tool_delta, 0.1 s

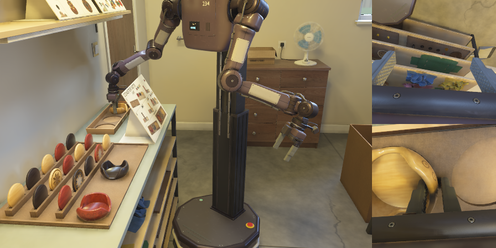R -455 664 1913, 0 100 0, -8 0 -100, 20. L 396 625 1231, -45 89 -5, 12 0 -99, 110. Base. Camera 696, -1 37 93, 100 2 0

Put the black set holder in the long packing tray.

R500500489 L500500500500500500500 B500500500
